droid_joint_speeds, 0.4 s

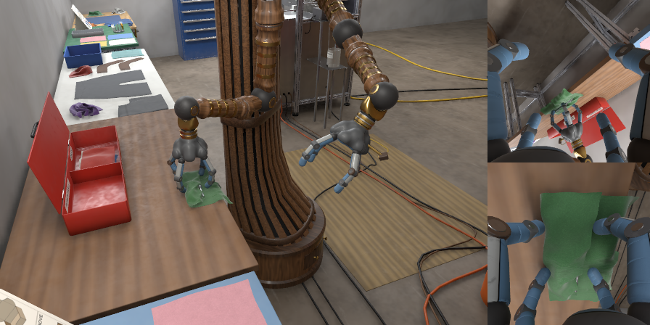R joints 68 -10 38 117 6 -107 -106, -64 -610 870, -3 -3 -100, 100 5 -3, 104, tips 0 -62 179, 62 0 179, 1 62 179, -62 0 179. L joints -49 60 -34 26 65 -74 -170, 406 -546 990, -44 -39 -81, 70 -72 -2, 160, tips 0 89 179, 90 0 179, 0 -90 179, -90 0 179. Torso joints 530. Base. Camera 643 -1505 1599, -41 76 -51, 89 46 -3

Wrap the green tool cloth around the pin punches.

[-0.02, -0.05, -0.03, 0.03, 0.04, 0.01, -0.01, 0.45, 0.000, 0.000, 0.000, 0.000, 0.000, 0.000, 0.000, -0.004, 0.001, 0.000, 0.000, 0.000, 0.00, 0.00, 0.00, -0.01, 0.00, 0.00, 0.00, 0.18, 0.000, 0.000, 0.000, 0.000, 0.000, 0.000, 0.000, 0.000, 0.000, 0.000, 0.000, 0.000, 0.000, 0.000, 0.000, 0.000]
